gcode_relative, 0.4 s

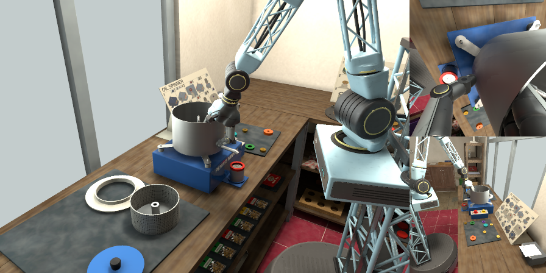R 534 -42 180, 24 -15 -96, 79 -54 28, 0, tips 0 -14 175, 30 12 178, 0 6 177, -30 11 178. Base. Camera 376 1023 755, 17 -87 -46, -98 -20 1

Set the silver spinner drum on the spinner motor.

G91 G1 X-0.3 Y0.3 Z-2.7
